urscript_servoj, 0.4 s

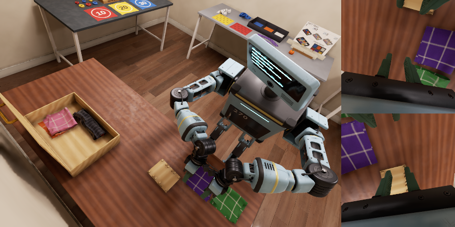R joints 110 21 -80 85 69 -84 -27, 611 -63 157, 31 8 -95, 95 0 31, 30. L joints 130 16 -110 84 90 -64 -22, 610 44 158, 31 -10 -94, -95 -1 -31, 30. Torso joints 403. Base. Camera 1007 -45 1005, -57 -29 -76, -63 75 19
servoj([1.9220, 0.3591, -1.3987, 1.4883, 1.2005, -1.4741, -0.4768]) # right
rq_move(185) # right
servoj([2.2739, 0.2857, -1.9123, 1.4612, 1.5628, -1.1084, -0.3771]) # left
rq_move(186) # left
set_torso([0.403])
set_base([0.000, 0.000, 0.0000])

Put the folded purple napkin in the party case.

servoj([1.9139, 0.3659, -1.3981, 1.5236, 1.1997, -1.4834, -0.4498]) # right
rq_move(130) # right
servoj([2.2768, 0.3027, -1.9150, 1.5046, 1.5543, -1.1111, -0.3508]) # left
rq_move(130) # left
